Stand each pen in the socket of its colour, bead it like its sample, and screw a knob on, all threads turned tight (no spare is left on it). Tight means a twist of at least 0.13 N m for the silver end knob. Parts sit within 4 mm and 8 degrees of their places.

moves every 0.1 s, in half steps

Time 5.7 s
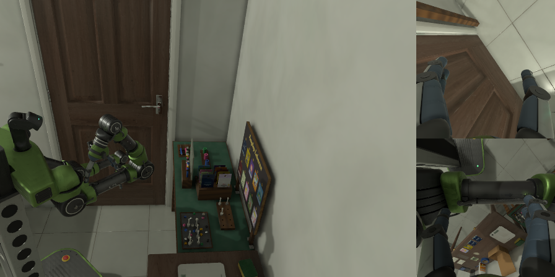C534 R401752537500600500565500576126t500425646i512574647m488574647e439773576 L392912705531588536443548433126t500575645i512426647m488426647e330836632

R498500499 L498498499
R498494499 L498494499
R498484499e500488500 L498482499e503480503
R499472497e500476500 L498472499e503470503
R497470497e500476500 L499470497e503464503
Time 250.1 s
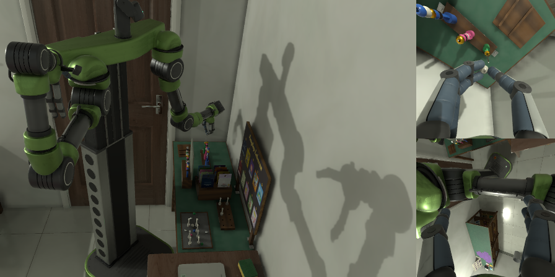C534 R400623478502590543507543410126t500425646i512574647m488574647e399666437 L527812729501600501436500576005t500512646i512490647m488489646e484744648

hold
hold
L489508506497500497500
L482514507495500496500
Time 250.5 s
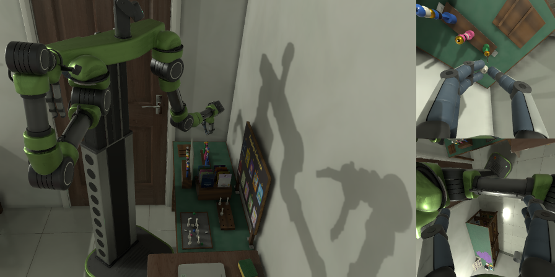C534 R399623478502590543507543410126t500425646i512574647m488574647e399666437 L526813729502600501436501576005t500512646i512490647m488489646e484744648

L482516507495500496500
L487514505
L494514504
L497514503
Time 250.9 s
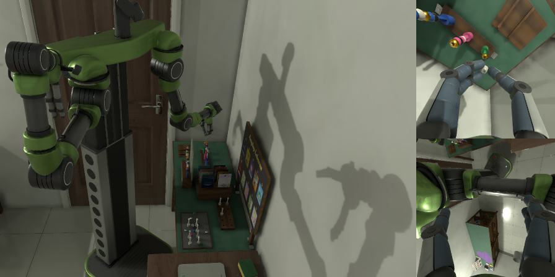C534 R399623478502590543507543410126t500425646i512574647m488574647e399666437 L524815730503600499436503576005t500512646i512490647m488489646e483744649

L499516502
L499518502
L499526502
L499534502
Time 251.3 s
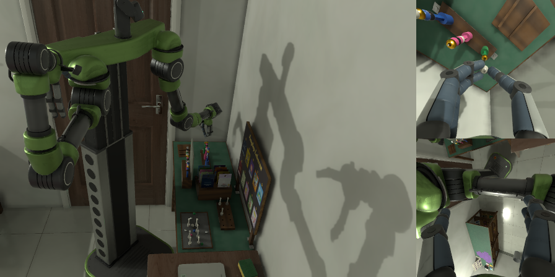C534 R400623478502590543507543410126t500425646i512574647m488574647e399666437 L524819730503600499436503576005t500512646i512490647m488489646e484744649

L498546499
L499554502
L500554500
L499550502
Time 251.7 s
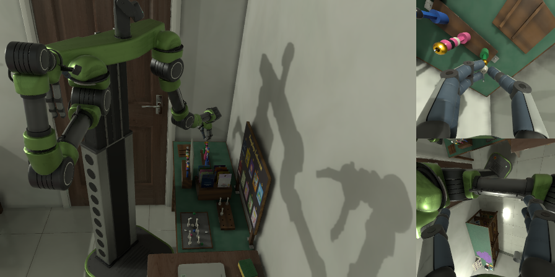C534 R399623478502590543507543410126t500425646i512574647m488574647e399666437 L524827730503600499436503576005t500512646i512490647m488489646e485743651

L500534500
hold
L499506502
hold
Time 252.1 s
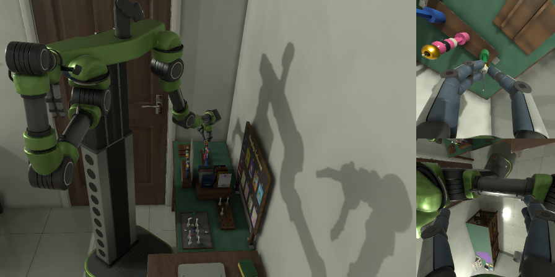C534 R399623478502590543507543410126t500425646i512574647m488574647e399666437 L524830730503600499436503576005t500512646i512490647m488489646e486742652

hold
hold
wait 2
L497502501
hold
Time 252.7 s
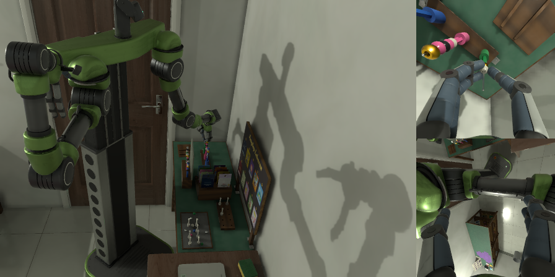C534 R400623478502590543507543410126t500425646i512574647m488574647e399666437 L524830730503600499436503576005t500512646i512490647m488489646e486742652

hold
Lt500499500i500501500
Lt500501500i500500501m500500501
Lt500502500i500498500m500498500
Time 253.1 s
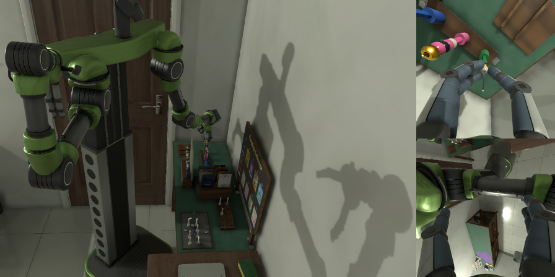C534 R399623478502590543507543410126t500425646i512574647m488574647e399666437 L524830730503600499436503576006t500512646i512489647m488489647e486742652

Lt500503500i500497500m500497500
Lt500503500i500496500m500496500
Li500497500m500497500
Lm500499500
hold
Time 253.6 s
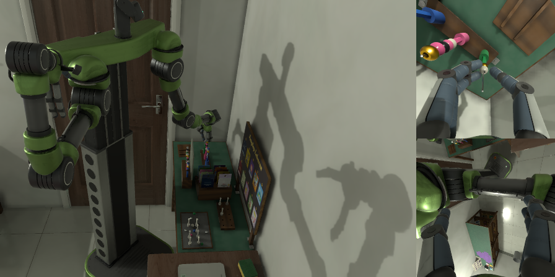C534 R400623478502590543507543410126t500425646i512574647m488574647e399666437 L524830730503600499436503576013t500516646i512486647m488485647e486742652

L498488499
L498468499
L498434499
L499394497
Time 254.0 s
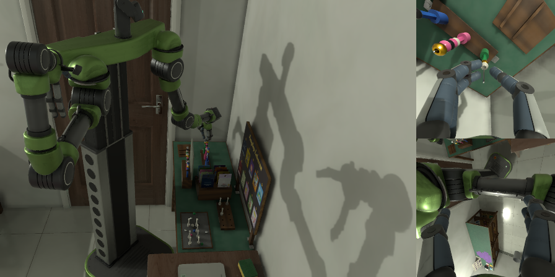C534 R400623478502590543507543410126t500425646i512574647m488574647e399666437 L524824729503600499436503576013t500516646i512485647m488485647e485743651

L494384469501506507500
L487402418504514517500
L483434368505522524500
L485458337505526524500
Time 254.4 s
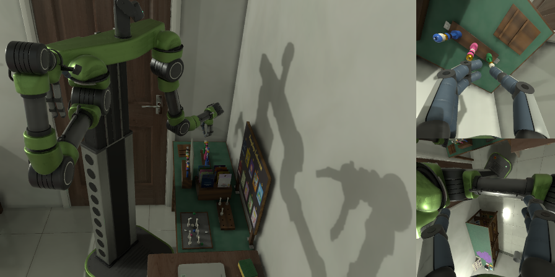C534 R399623478502590543507543410126t500425646i512574647m488574647e399666437 L523810717495600502441496581013t500516646i512485647m488485647e480747640

L490470326504526521500
L496476322500526515500
L498480323496528509500
L500482322491528505500
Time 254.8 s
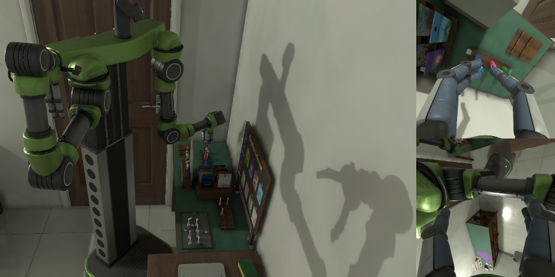C534 R399623477502590543507543410126t500425646i512574647m488574647e399666437 L522805689488599504454491588013t500516646i512485647m488485647e468750625

L498484323487530501500
L496486322483530499500
L492488322480532500500
L487490322478534499500
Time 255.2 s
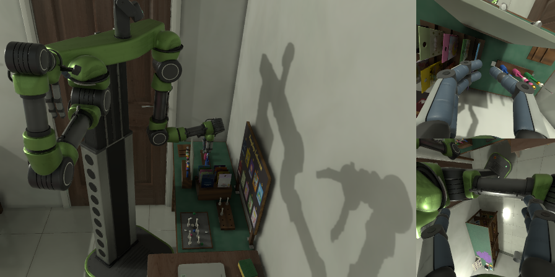C534 R399623477502590543507543410126t500425646i512574647m488574647e399666437 L522803661488599499470498595013t500516646i512485647m488485647e454749619

L478494323478538501500
L471500324477540503500
L461508327476542505500
L453518330478546506500
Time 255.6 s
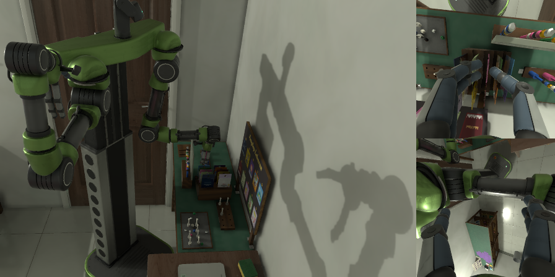C534 R399623477502590543507543410126t500425646i512574647m488574647e399666437 L518803633485598491490508599013t500516646i512485647m488485647e443747622

L447532334482548507500
L445550339486552507500
L449574350494554504500
L458600360502554496500
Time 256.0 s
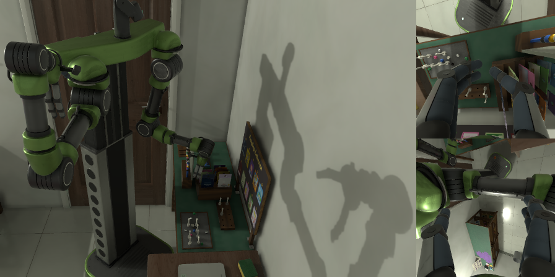C534 R399623477502590543507543410126t500425646i512574647m488574647e399666437 L510810608480597491518513598013t500516646i512485647m488485647e440746632

L471622374510554487500
L488638386515552476500
L505646398517550466500
L515646409517546461500
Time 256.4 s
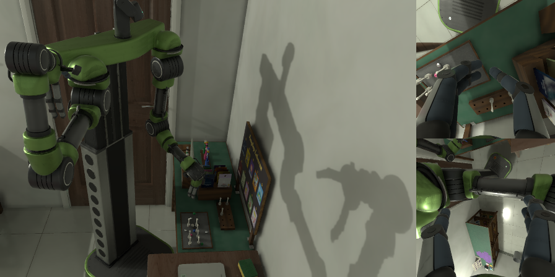C534 R399623477502590543507543410126t500425646i512574647m488574647e399666437 L509831590491600504545500589013t500516646i512485647m488485647e452748636

L517632429511538464500
L512608453507524475500
L506576476
L501542492
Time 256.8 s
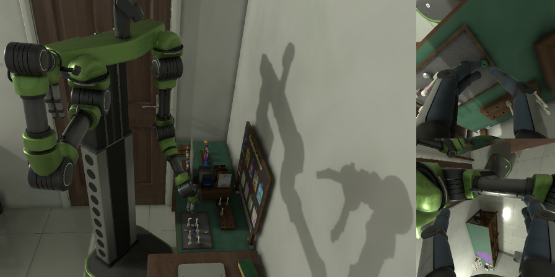C534 R399623477502590543507543410126t500425646i512574647m488574647e399666437 L511848583505599509556489582013t500516646i512485647m488485647e461749628

L500518500499502497500
hold
hold
hold
hold
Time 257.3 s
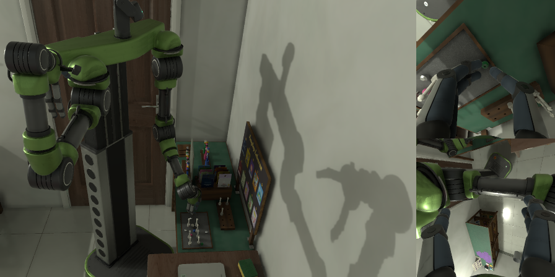C534 R399623478502590543507543410126t500425646i512574647m488574647e399666437 L511849583506599509556489582013t500516646i512485647m488485647e462750627

L501512503
L504522506
L506530507
L506530507
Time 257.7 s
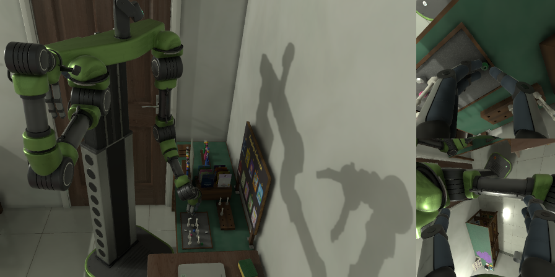C534 R399623477502590543507543410126t500425646i512574647m488574647e399666437 L512852583506599509556489582013t500516646i512485647m488485647e462750625

L504522506
hold
hold
L499502502
hold
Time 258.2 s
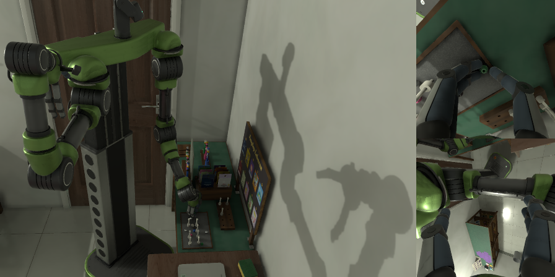C534 R399623477502590543507543410126t500425646i512574647m488574647e399666437 L512855583506599509556489582013t500516646i512486647m488485647e463750624

hold
Lt500495500i500505500m500504500
Lt500494500m500505500
Lt500494500i500506500m500505500
Lt500492499i500506500m500505500
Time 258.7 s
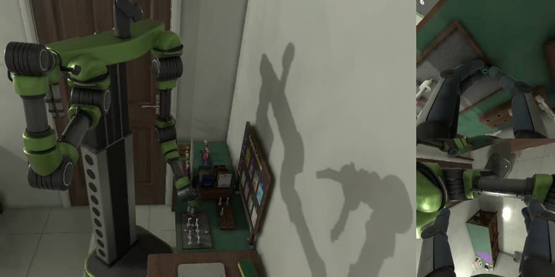C534 R399623478502590543507543410126t500425646i512574647m488574647e399666437 L512855584506599509556489582007t500514647i512490647m488489647e463750624

Lt500494499i500506500m500506500
Lt500495498i500501499m500501499
hold
L498504499
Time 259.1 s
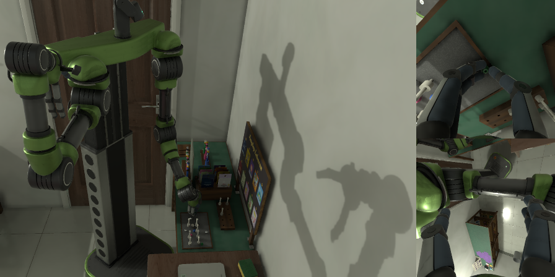C534 R399623477502590543507543410126t500425646i512574647m488574647e399666437 L512855584507599509556488582005t500514647i512492647m488491647e463750624

L500502496
L499502491
L501502487
L500502485
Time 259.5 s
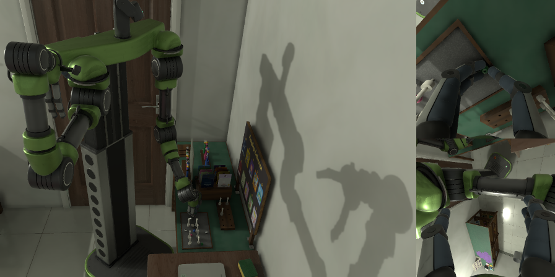C534 R399623477502590543507543410126t500425646i512574647m488574647e399666437 L512855583506599510556489582005t500513646i512491647m488490647e464750623

L500502485
L502502486
hold
hold
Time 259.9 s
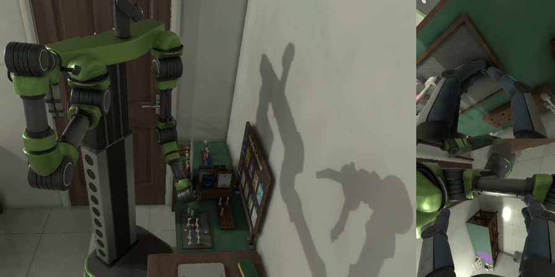C534 R399623477502590543507543410126t500425646i512574647m488574647e399666437 L512855580506599509556489582004t500512646i512491647m488489647e465750621

L500500500
hold
hold
L499502502
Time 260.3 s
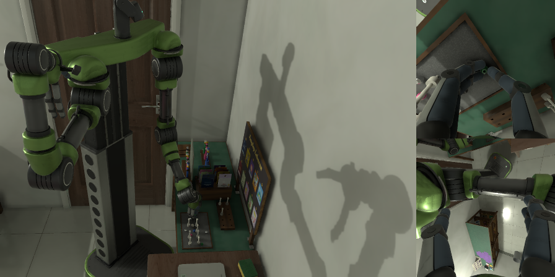C534 R399623477502590543507543410126t500425646i512574647m488574647e399666437 L512855580506599509556489582004t500512646i512491647m488489647e465750621

hold
Lt500498500
L499502502497500501500t500499500i500501500m500501500
L501502503494500504500t500501500i500499500m500499500
L500504504491500507500t500502500i500497500m500497500
L502504505488500508500
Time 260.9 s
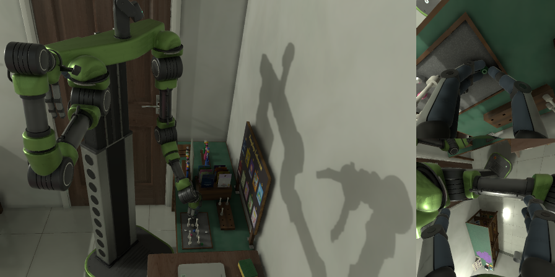C534 R399623477502590543507543410126t500425646i512574647m488574647e399666437 L512855580505600507556492582007t500513647i512490647m488489646e465750621

L502504505488500508500
L500504504489500506500t500501499
L500504504491500505500i500498500
Lt500502500i500499500
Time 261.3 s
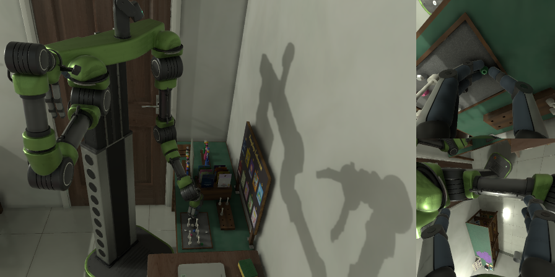C534 R399623477502590543507543410126t500425646i512574647m488574647e399666437 L513855580501600501556499583009t500514645i512489646m488487646e463750624

hold
Lt500502501
hold
Lt500503501m500501500
Lt500497500i500504500m500504500
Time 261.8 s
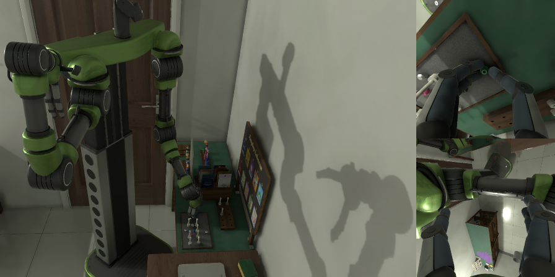C534 R399623477502590543507543410126t500425646i512574647m488574647e399666437 L513855580500600500556500583009t500514645i512488646m488487646e463750624

Lt500496500
Li500505500m500505500
Lt500499500i500505500m500502500
Lt500498499i500501499
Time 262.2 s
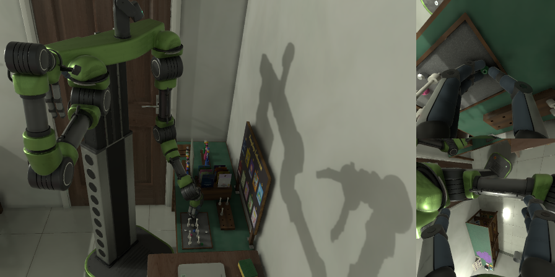C534 R399623478502590543507543410126t500425646i512574647m488574647e399666437 L513855580500600500556500583006t500514646i512491647m488490647e463750624

hold
L499500502
L498482504m500500499
L502456505
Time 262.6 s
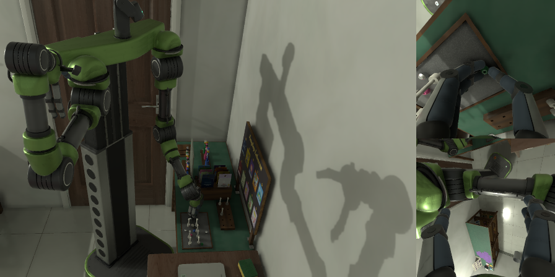C534 R399623477502590543507543410126t500425646i512574647m488574647e399666437 L513854580500600500557500582006t500513645i512490646m488490647e463750624

L514416519500496500500m500501499
L528384536502494501500
L541362557501488503500
L548352575502486505500
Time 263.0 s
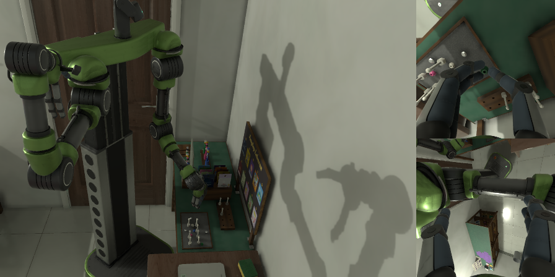C534 R399623477502590543507543410126t500425646i512574647m488574647e399666437 L517837585499600500553500585006t500513645i512490646m488489646e457749631

L546350591499486508500
L539352606497486512500
L529360621496488515500
L521370633492492518500
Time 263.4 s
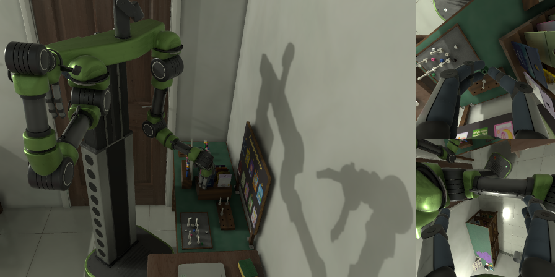C534 R399623477502590543507543410126t500425646i512574647m488574647e399666437 L523814601493600498547506588006t500513645i512490646m488489646e448748634

L517388649492496518500
L516408661490500518500
L516438675494504515500
L517464684495506511500
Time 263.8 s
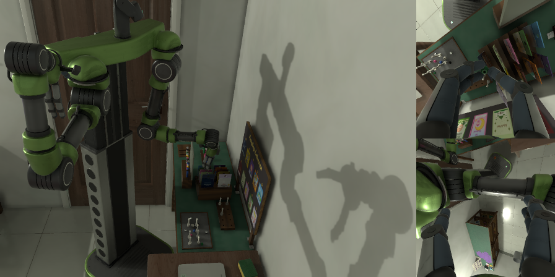C534 R399623477502590543507543410126t500425646i512574647m488574647e399666437 L526800625483598492546515588006t500513645i512490646m488489646e441747626

L517490688501506507500
L515508689505506504500
L512520690508504501500
L506528690509500499500
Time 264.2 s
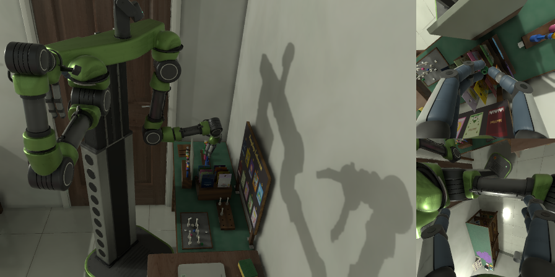C534 R399623477502590543507543410126t500425646i512574647m488574647e399666437 L528801654480598493548516586006t500513645i512490646m488489646e447748618

L499532689510496498500
L493534689511494496500
L489534689511490494500
L485532687512488492500
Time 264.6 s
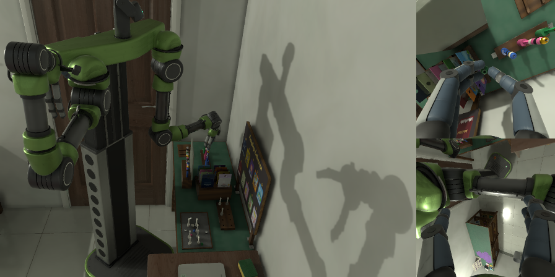C534 R399623477502590543507543410126t500425646i512574647m488574647e399666437 L528806682483598496545511589006t500513645i512490646m488489646e458749618

L482526688512482488500
L480522687511478485500
L484514685507474479500
L490508676507472475500
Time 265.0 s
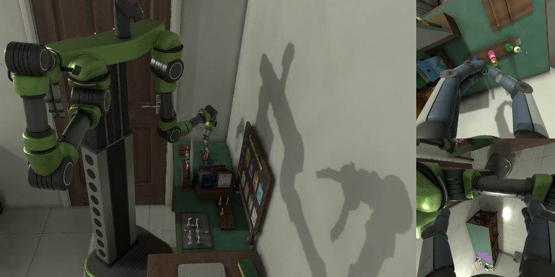C534 R399623478502590543507543410126t500425646i512574647m488574647e399666437 L525809711491600499535504594006t500513645i512490646m488489646e468749627

L494512645505476478500
L498520606503484484500
L497522562
L498514530502496496500
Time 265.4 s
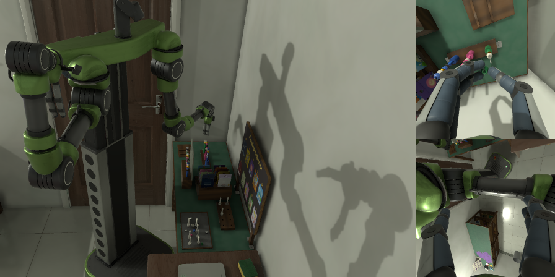C534 R399623478502590543507543410126t500425646i512574647m488574647e399666437 L525812727500600499527501596006t500513645i512490646m488489646e474748638

L499506513
hold
hold
hold
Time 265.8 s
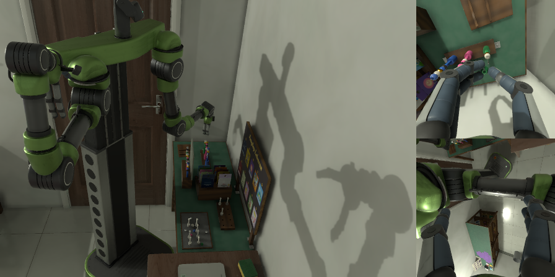C534 R399623477502590543507543410126t500425646i512574647m488574647e399666437 L525812728500600500526500597006t500513645i512490646m488489646e474748639

L498508510
L495514517
L495516517
L497514512
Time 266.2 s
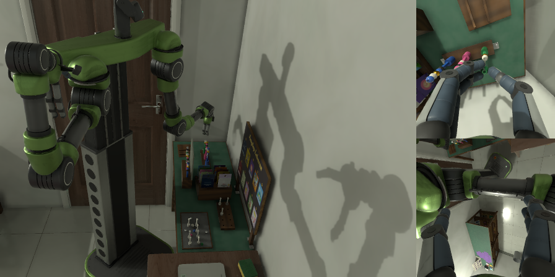C534 R399623478502590543507543410126t500425646i512574647m488574647e399666437 L525814729500600500526500597006t500513645i512490646m488489646e475747640

L498514506
L499514502
L499516502
L499520502
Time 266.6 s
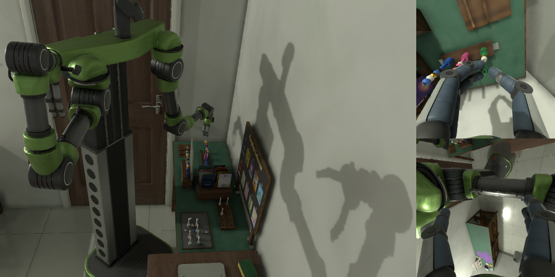C534 R399623478502590543507543410126t500425646i512574647m488574647e399666437 L525817730500600500526500597006t500513645i512490646m488489646e475747641

L499530502
L499542502
L498550499
L500552500
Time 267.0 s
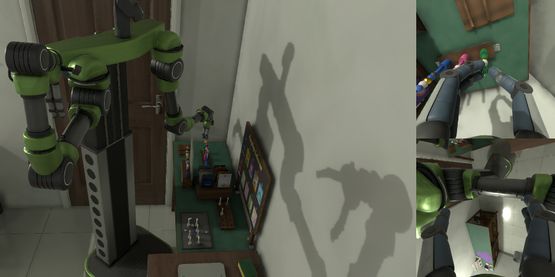C534 R399623478502590543507543410126t500425646i512574647m488574647e399666437 L525823730500600500526500597006t500513645i512490646m488489646e476747642

L500538500
hold
hold
hold
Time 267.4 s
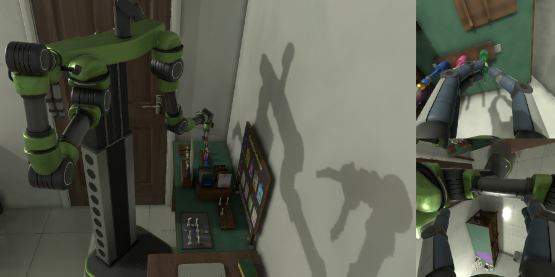C534 R400623478502590543507543410126t500425646i512574647m488574647e399666437 L525827730500600500526500597006t500513645i512490646m488489646e477747643

hold
Lt500499500i500501500
Lm500501500
Lt500501500i500499500m500499500
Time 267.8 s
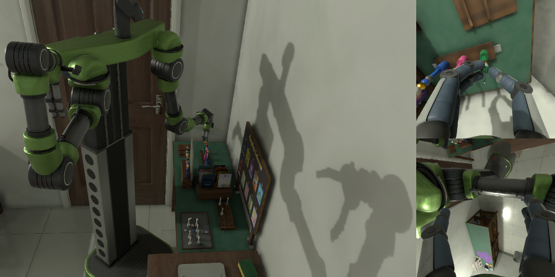C534 R399623478502590543507543410126t500425646i512574647m488574647e399666437 L525827730500600500526500597006t500513646i512490647m488489646e477747643

Lt500502500i500498500m500497500
Lt500503500i500497500
Lt500502500
L497498501i500497500
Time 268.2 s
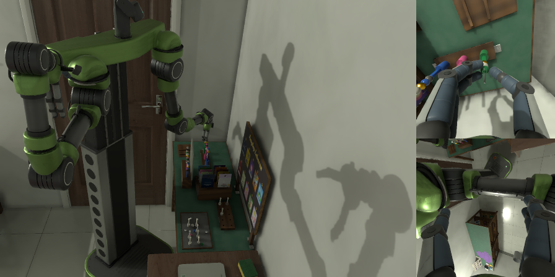C534 R399623478502590543507543410126t500425646i512574647m488574647e399666437 L525827730500600500526500597011t500516646i512487647m488487646e477747643

L497478501m500499500
L498454499
L500418489496494498500
L502396470491484496500
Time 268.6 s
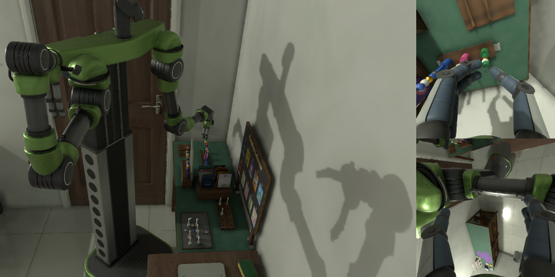C534 R400623478502590543507543410126t500425646i512574647m488574647e399666437 L525819729501600500524500597013t500516646i512486647m488486646e476747641

L503406436482464490500
L505434402473446486500
L506460379469434482500
L509474369465428481500
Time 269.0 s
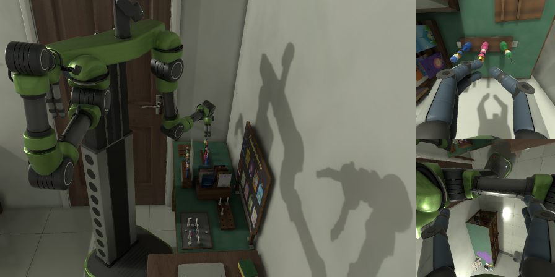C534 R399623478502590543507543410126t500425646i512574647m488574647e399666437 L526809716508599490502510599013t500516646i512486647m488486646e472749634

L512476366465426481500
L516476366465426481500
L523474366467424481500
L527472366467424481500
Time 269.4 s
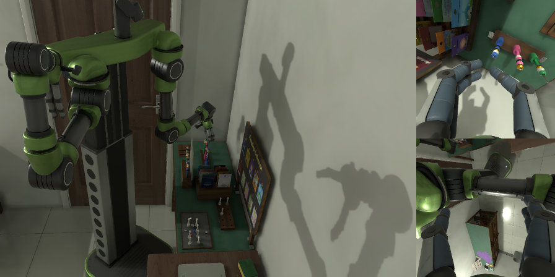C534 R399623478502590543507543410126t500425646i512574647m488574647e399666437 L530804692528594479462531587013t500516646i512486647m488486646e466750625

L532470364468422484500
L533470362468422484500
L535472358467422486500
L534474356468422488500
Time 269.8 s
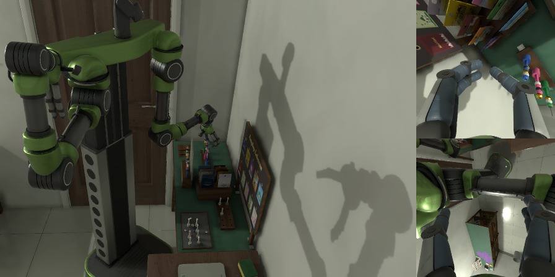C534 R399623477502590543507543410126t500425646i512574647m488574647e399666437 L536799670545587479434548558013t500516646i512486647m488486646e458749617

L532478350467422490500
L528484344467422495500
L523494340470422500500
L517506340472422505500
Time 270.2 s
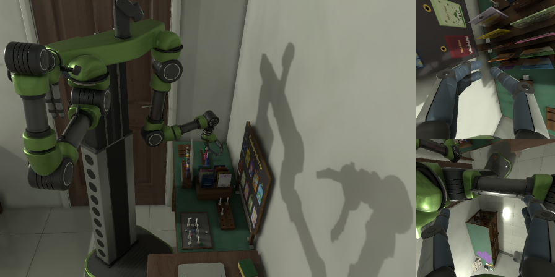C534 R399623477502590543507543410126t500425646i512574647m488574647e399666437 L541796645555583488419556518013t500516646i512486647m488486646e448748614

L508520340476420509500
L500534343480420511500
L491546348486418513500
L482556355490418513500
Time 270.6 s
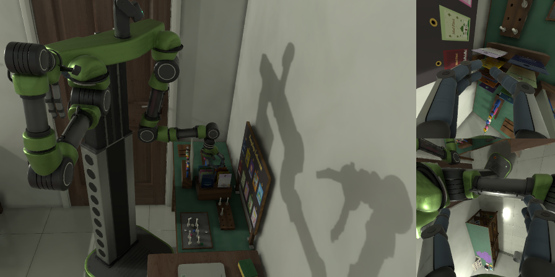C534 R399623477502590543507543410126t500425646i512574647m488574647e399666437 L541801621552585504417551476013t500516646i512486647m488486646e441747621

L472562362493418512500
L463566369493418510500
L454568374492416509500
L446568377488416508500
